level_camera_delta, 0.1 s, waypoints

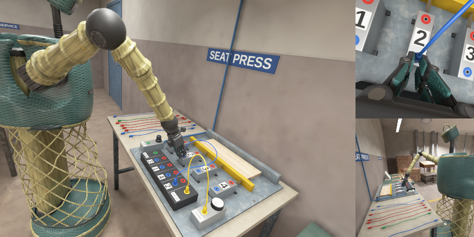R 88 562 857, 38 90 23, 52 0 -85, 12. Base. Camera 649, 5 38 92, 99 -12 0

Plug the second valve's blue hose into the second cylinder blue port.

R499513500500500501488 B500500500
